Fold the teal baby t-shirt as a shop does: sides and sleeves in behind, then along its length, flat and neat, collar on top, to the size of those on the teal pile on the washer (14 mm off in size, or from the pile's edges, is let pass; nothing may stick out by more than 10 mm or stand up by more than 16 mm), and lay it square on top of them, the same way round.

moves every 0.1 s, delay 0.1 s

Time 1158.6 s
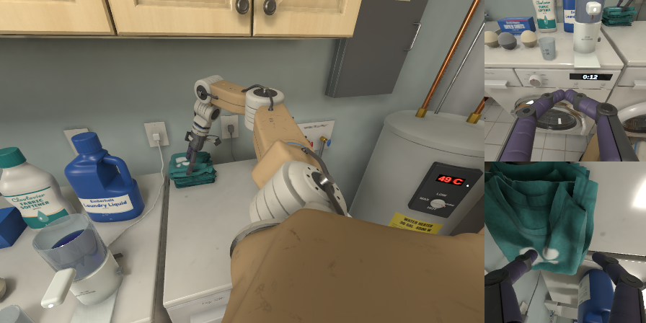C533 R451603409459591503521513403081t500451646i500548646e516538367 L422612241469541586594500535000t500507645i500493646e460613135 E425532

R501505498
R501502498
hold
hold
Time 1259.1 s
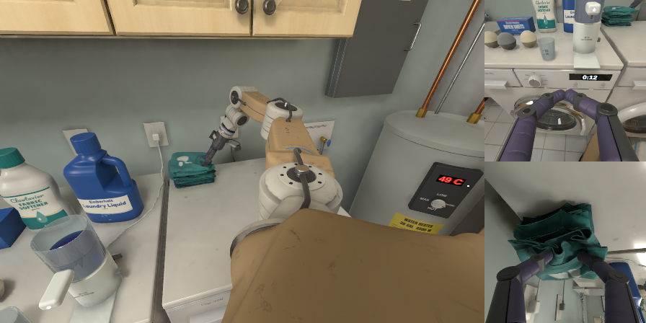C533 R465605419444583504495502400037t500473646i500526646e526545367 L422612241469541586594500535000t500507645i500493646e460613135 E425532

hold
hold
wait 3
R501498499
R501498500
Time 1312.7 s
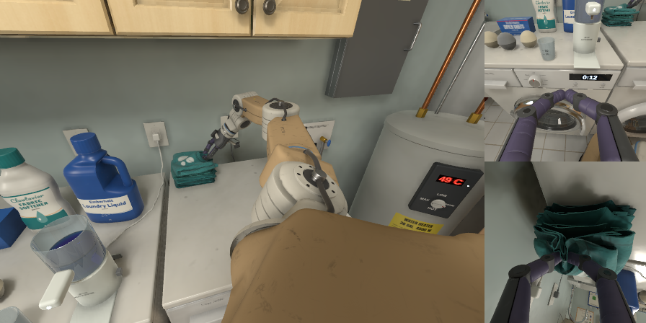C533 R463605429434574514507524403002t500489645i500507643e529546367 L422612241469541586594500535000t500507645i500493647e460613135 E425532

R503498497504500501500
R503498497504500501500
R503498497505500501500
R503498497505500501500
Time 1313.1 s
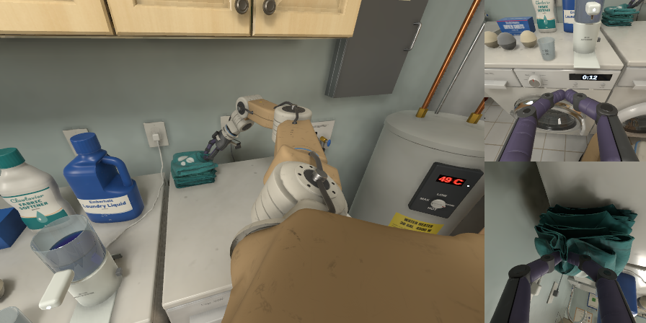C533 R464605429434573518507529405002t500489645i500507643e534547366 L422612241469541586594500535000t500507645i500493647e460613135 E425532

R502499497505500501500
R502499497505500501500
R502499497504500501500
R502499498504500501500e506509497
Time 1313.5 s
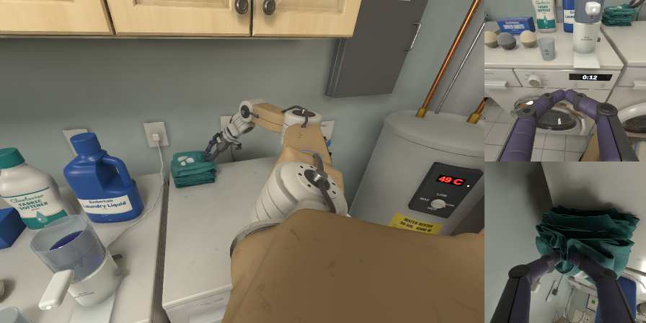C533 R465605428433570524506537407002t500489645i500507643e541550364 L422612241469541586594500535000t500507645i500493647e460613135 E425532

R502499497505499501500e508508497
R502499496505499501500
R503501496505500501500
R501500497505500501500
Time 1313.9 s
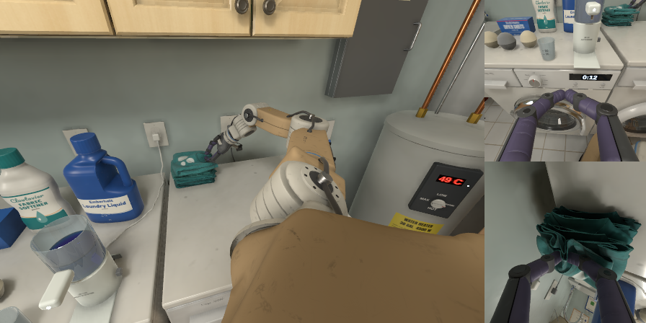C533 R465606428432569527507542410002t500489645i500507643e544552363 L422612241469541586594500535000t500507645i500493647e460613135 E425532

R501500497504500501500
R501499497
hold
hold
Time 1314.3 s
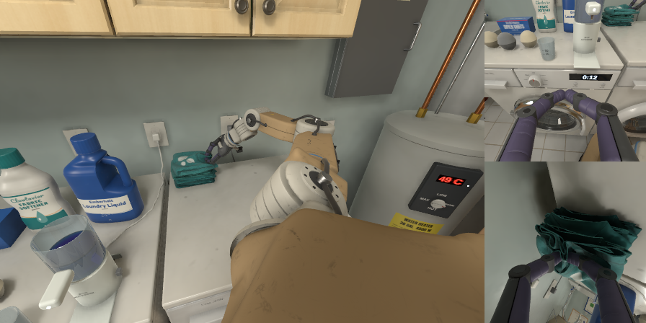C533 R465606427432566531506547412002t500489645i500507643e547554361 L422612241469541586594500535000t500507645i500493647e460613135 E425532

hold
R501497499497500500500t500511495i500487494
R501497498493500499500t500504498i500496499
R501496497491500499500t500496500i500506502
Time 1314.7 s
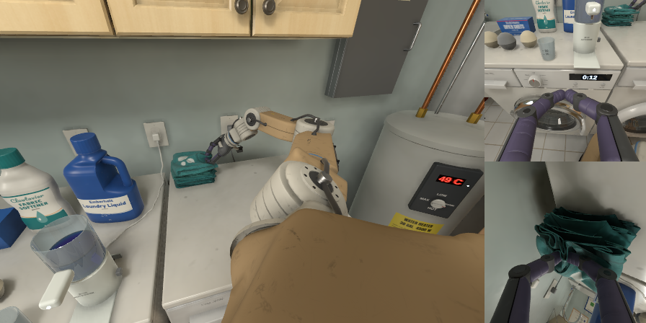C533 R466606427432567529506544411002t500489645i500507644e546554362 L422612241469541586594500535000t500507645i500493647e460613135 E425532

R501496497491500499500t500494501i500510503
R502496497492500498500t500493502i500511503
R501496496492501498500t500496501i500506502
R501496496491501499500t500499500
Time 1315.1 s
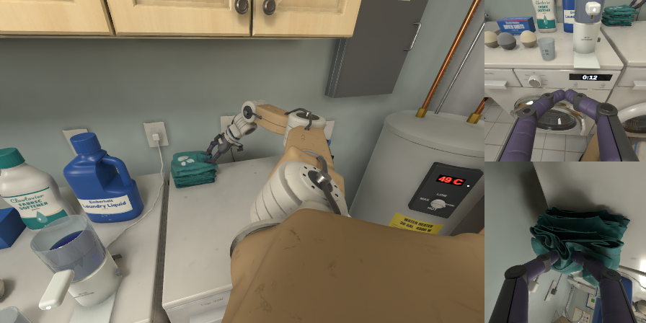C533 R466605426433572519506531405019t500481646i500518647e540550364 L422612241469541586594500535000t500507645i500493647e460613135 E425532

R502496497491500499500
R502496497491500498500
R501496496492500498500
R501496496494500499500
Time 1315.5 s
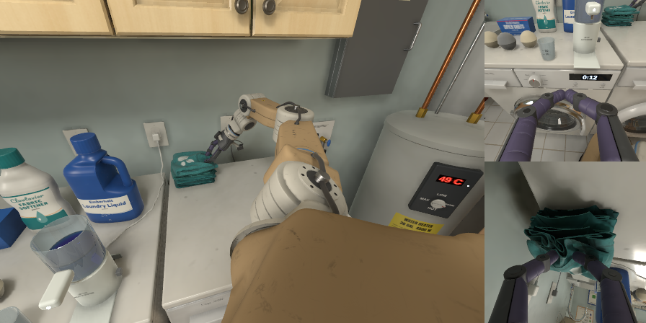C533 R466605425435575510506519402020t500482646i500518647e532546366 L422612241469541586594500535000t500507645i500493647e460613135 E425532

R501496495496500499500
R501497495496500500500 Li500503498
R501497495496500500500
R502498495496499500500
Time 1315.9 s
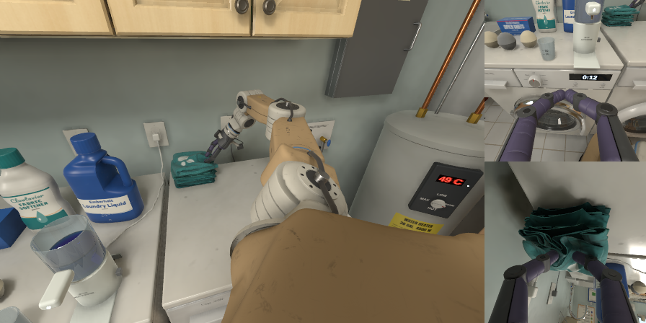C533 R467604424435576505506512401020t500482646i500518647e528545367 L422612241469541586594500535000t500507645i500493646e460613135 E425532

R502498495497499499500t500499500 Li500503499
R501497495497499499500
R501497495497500499500
R502498495497500500500
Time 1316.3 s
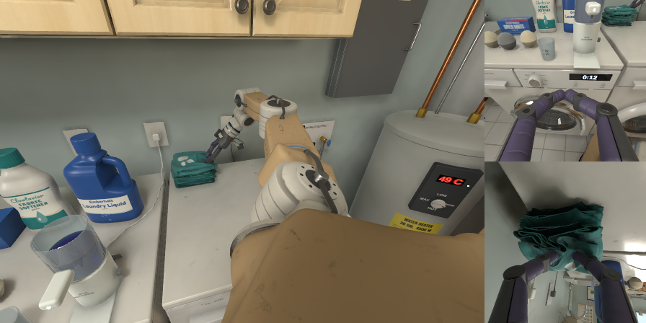C533 R467604422435576501508508401020t500481646i500518647e525544367 L422612241469541586594500535000t500507645i500493646e460613135 E425532

R502497494497500500500
R502495496
R502493497
R502492498
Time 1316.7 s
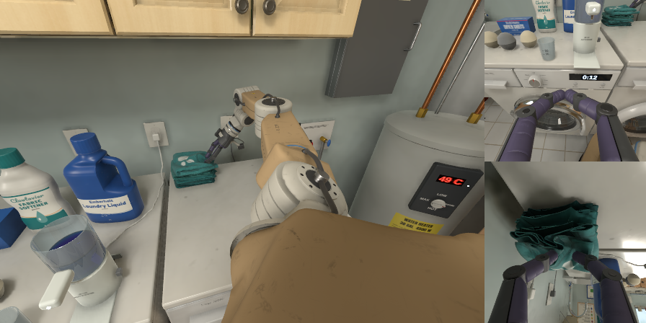C533 R468603421435576499507505400020t500481646i500518647e522543367 L422612241469541586594500535000t500507645i500493646e460613135 E425532

R502492498
R503493498
R503493498
R503493498
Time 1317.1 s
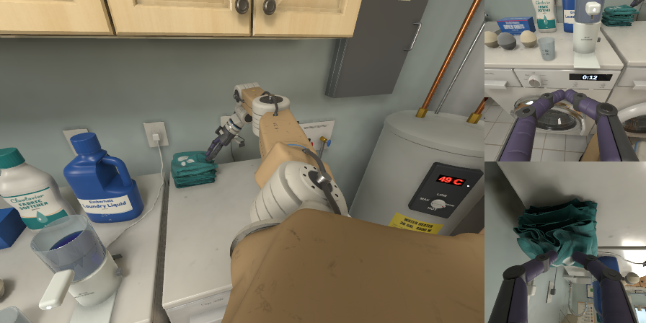C533 R468601421435576499507505400020t500481646i500518647e520541367 L422612241469541586594500535000t500507645i500493646e460613135 E425532

R502492498501499500500
hold
hold
Li500504498
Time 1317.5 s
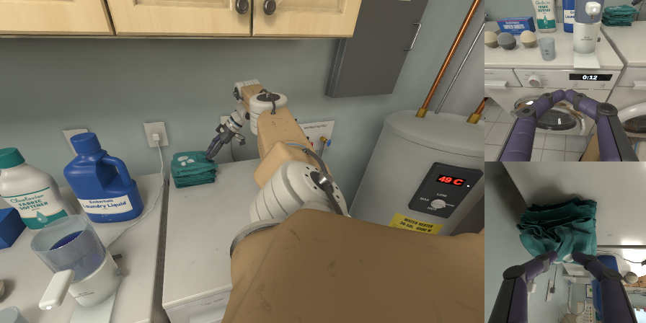C533 R469599422436576499508506401020t500481646i500518647e518540367 L422612241469541586594500535000t500507645i500493646e460613135 E425532

hold
hold
Li500504499
hold
R500498497
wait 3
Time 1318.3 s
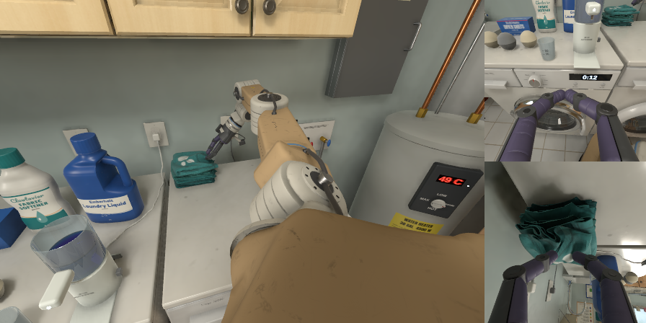C533 R469599421436576499508506401020t500481646i500518647e519540367 L422612241469541586594500535000t500507645i500493646e460613135 E425532

R501499499t500498500i500503499
R500499500t500495500i500505499
R500498502499500500500i500505500
R500498502t500495500i500506500
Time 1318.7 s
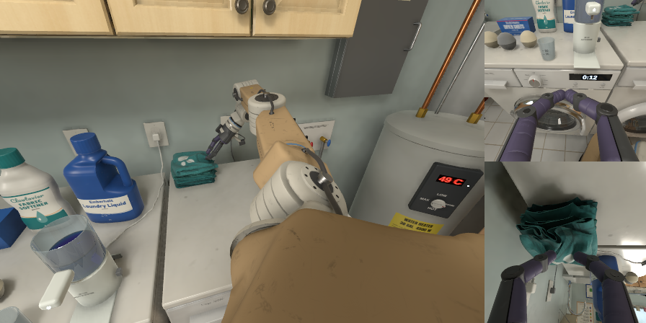C533 R468599422436576498508505400028t500477646i500522646e516540367 L422612241469541586594500535000t500507645i500493646e460613135 E425532

R500498502
R500498502t500495500i500505500
R500498502
R500499501500499500500t500495500i500505500
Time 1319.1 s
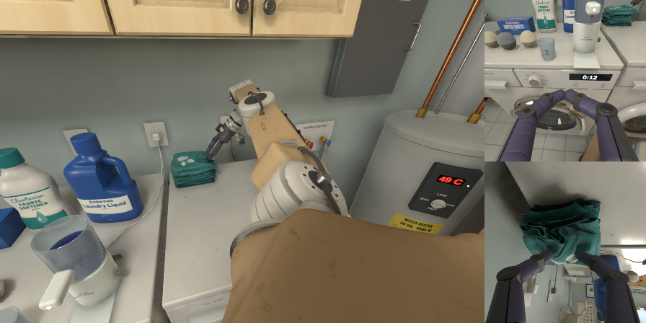C533 R468599424436576498508504400038t500472646i500527647e514540367 L422612241469541586594500535000t500507645i500493646e460613135 E425532

R500499502499499500500t500497500
R500498502t500496500i500505500
R500498502
R500499502t500495500i500505500 Li500503498
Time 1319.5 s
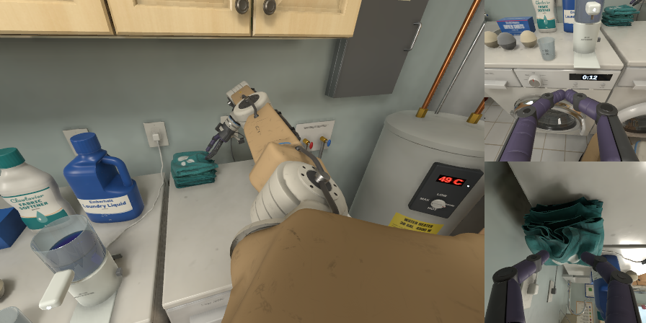C533 R468599425436577496510503401048t500467646i500532647e511541367 L422612241469541586594500535000t500507645i500493646e460613135 E425532

R500499502
R500499501499500500500t500498500
R501500500
R501502499
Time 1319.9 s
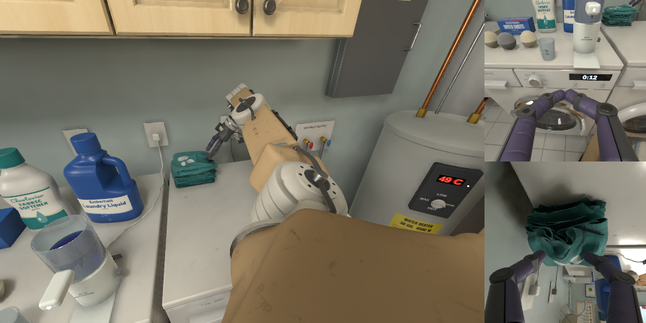C533 R468600426436577495510502401055t500464646i500535647e510542367 L422612241469541586594500535000t500507645i500493646e460613135 E425532

R501504498500500501500e498507500
R501504498e496508500
R500504498e498506500
R500504498499500500500
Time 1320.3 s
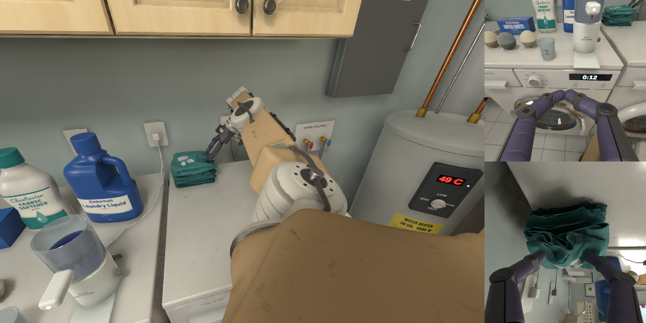C533 R468602426435576495510502401055t500464646i500536647e510544367 L422612241469541586594500535000t500507645i500493646e460613135 E425532

R501504498
R501503498
R501503498
R501503498t500498500i500502500
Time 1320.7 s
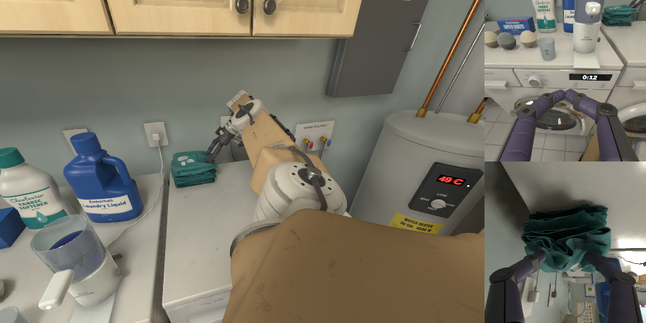C533 R467604426435576494510501401055t500464646i500536647e510546367 L422612241469541586594500535000t500507645i500493646e460613135 E425532

R501502497
R501500497500499500500t500497500i500503500
R501498497
R501497497500499500500t500497500i500503500
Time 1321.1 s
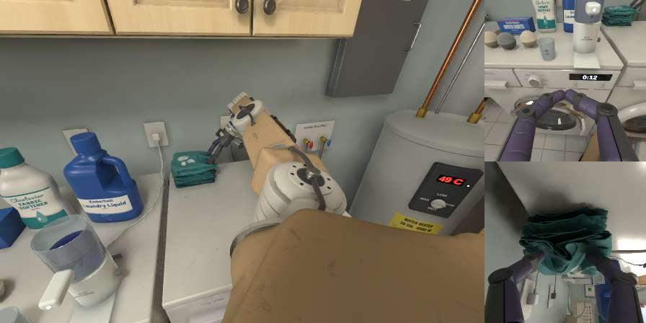C533 R468606426436576494511501401060t500461646i500538646e511546367 L422612241469541586594500535000t500507645i500493646e460613135 E425532

hold
R501498497500499500500t500497500i500503500
Ri500503500
R501498497500499500500t500497500i500504500
